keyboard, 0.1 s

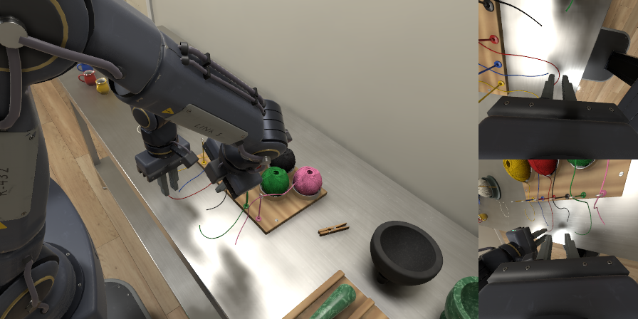R -31 472 446, -30 87 39, 53 50 -69, 24. L -148 576 516, 0 100 0, -72 0 -70, 15. Camera 609, 2 68 73, 100 -3 0

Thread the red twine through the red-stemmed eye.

L> d2 f6 e2 z3
